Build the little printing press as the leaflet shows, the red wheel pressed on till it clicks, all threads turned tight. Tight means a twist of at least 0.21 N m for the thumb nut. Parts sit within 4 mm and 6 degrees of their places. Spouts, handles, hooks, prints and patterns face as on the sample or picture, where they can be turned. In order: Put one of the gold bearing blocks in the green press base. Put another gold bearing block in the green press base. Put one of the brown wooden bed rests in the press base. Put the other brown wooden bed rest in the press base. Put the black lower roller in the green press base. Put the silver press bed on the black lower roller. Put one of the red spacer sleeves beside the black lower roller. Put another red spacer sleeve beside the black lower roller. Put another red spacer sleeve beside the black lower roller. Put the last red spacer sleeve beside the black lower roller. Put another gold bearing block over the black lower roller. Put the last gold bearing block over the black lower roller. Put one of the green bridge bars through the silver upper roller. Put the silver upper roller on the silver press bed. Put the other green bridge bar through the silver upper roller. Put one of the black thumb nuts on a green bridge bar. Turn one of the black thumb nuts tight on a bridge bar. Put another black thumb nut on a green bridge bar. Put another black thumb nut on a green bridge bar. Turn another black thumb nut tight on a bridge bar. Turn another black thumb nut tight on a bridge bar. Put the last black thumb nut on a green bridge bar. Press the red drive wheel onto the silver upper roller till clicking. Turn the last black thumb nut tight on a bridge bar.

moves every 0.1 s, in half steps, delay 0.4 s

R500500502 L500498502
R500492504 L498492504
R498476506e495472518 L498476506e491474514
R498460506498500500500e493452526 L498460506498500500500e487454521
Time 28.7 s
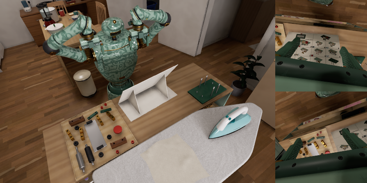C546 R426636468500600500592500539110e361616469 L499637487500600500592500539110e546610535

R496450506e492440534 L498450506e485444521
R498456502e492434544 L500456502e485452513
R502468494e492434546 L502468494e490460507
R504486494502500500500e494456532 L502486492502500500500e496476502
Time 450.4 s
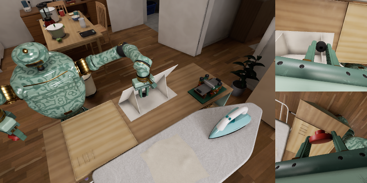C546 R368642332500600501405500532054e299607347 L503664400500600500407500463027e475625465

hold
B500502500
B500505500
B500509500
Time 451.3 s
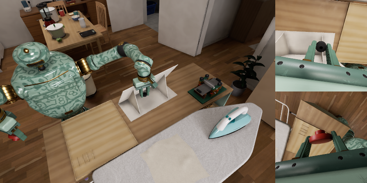C546 R369642332500600500405500532054e300606348 L505664401500600500407500463027e477625466

B500531500
B500535500
R500498502 B500539500
B500541500
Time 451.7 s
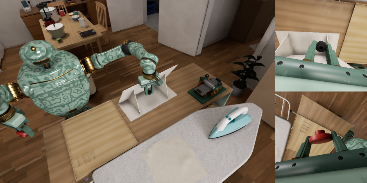C546 R377642336500600500405500532054e308606352 L512664405500600500407500463027e484625470

B500544500
B500547500
B500550500
B500552500
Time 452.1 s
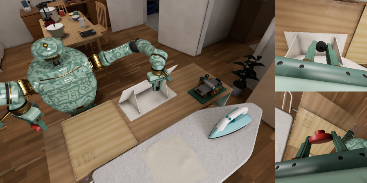C546 R389642344500600500405500532054e321606360 L525664412500600500407500463027e497625477

B500554500
B500556500
B500558500
B500559500
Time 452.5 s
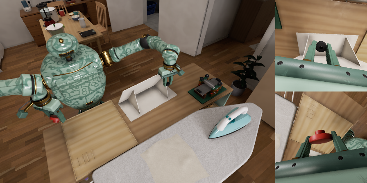C546 R406642353501600500405500532054e338606369 L542664422500600500407500463027e514625487

B500561500
B500563500
B500564500
B499563500
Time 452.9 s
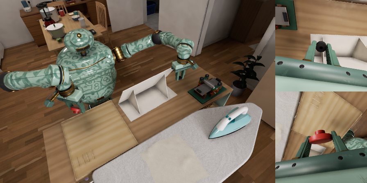C546 R427642365500600500405500532054e358606381 L563664434500600500407500463027e535625499

B499565500
B500563500
B500563500
B500564500
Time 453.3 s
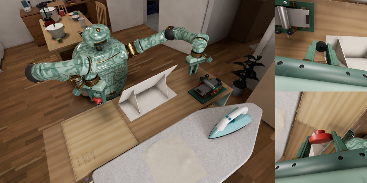C546 R451642378500600500405500532054e381606394 L586664447500600500407500463027e557625512

B500563500
B500562500
B500561500
B500561499
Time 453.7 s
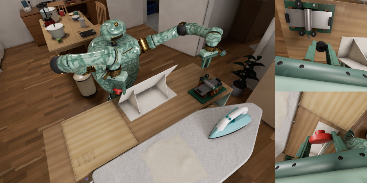C546 R474642392500600500405500532054e405606408 L610664461500600500407500463027e581625526

B500558500
B500557500
B500555500
B500554500
